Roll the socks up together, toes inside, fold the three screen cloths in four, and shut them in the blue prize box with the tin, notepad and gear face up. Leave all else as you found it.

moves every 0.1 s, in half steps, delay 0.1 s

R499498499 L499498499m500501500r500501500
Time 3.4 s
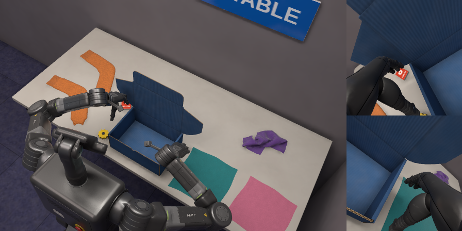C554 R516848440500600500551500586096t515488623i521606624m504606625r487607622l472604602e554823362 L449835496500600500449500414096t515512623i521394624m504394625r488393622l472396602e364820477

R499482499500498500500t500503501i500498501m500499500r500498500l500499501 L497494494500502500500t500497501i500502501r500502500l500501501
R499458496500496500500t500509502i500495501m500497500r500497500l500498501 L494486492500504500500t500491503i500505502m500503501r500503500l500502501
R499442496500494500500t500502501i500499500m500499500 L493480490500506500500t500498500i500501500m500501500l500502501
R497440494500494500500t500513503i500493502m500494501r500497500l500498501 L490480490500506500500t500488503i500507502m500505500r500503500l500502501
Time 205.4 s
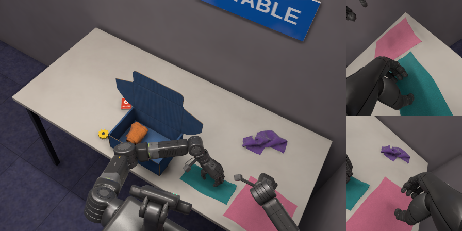C554 R601831395500600500552500585040t515519624i521574625m504574625r488575622l472577609e626798306 L558869422501600499415501553042t515482624i521425625m504425625r487425622l472422609e462828429

hold
hold
R494498500 L496498501
hold
hold
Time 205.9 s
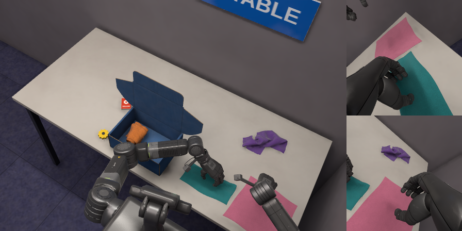C554 R601831395500600500552500585040t515519624i521574625m504574625r488575622l472577609e626798306 L558869423501600499415501553042t515482624i521425625m504425625r487425622l472422609e462828429

L497498500
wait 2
L497510500
L497520500
L499522499
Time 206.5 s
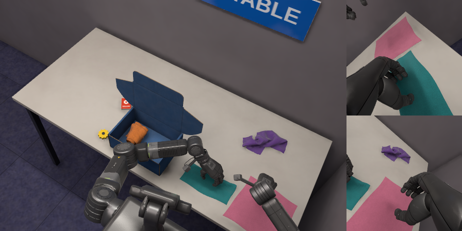C554 R601831395500600500552500585040t515519624i521574625m504574625r488575622l472577609e626798306 L558871423501600499415501553042t515482624i521425625m504425625r487425622l472422609e462829429

L499516499
L499512499
L497510500
L497506500
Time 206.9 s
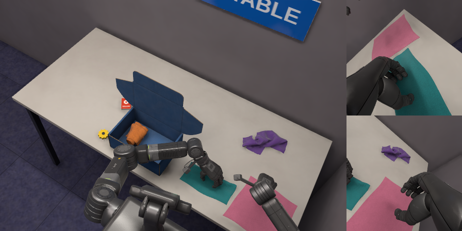C554 R601831395500600500552500585040t515519624i521574625m504574625r488575622l472577609e626798306 L558874423501600499415501553042t515482624i521425625m504425625r487425622l472422609e462830428

L497504500
hold
hold
Lt500499500r500504500l500505500
L496504499t500487498i500506499m500503499r500505500l500506500
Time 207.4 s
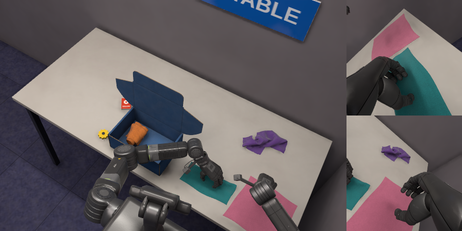C554 R601831395500600500552500585040t515519624i521574625m504574625r488575622l472577609e626798306 L558874423501600500415501553042t515482624i521425625m504425625r487426622l472423609e462830428

Lt501476494i499512498m500507498
Lt503469491i499516497m500509498r500503500
Lt502481494m500507499r500504500l500503500
Lt500497500i500504499m500504500r500506500l500506500
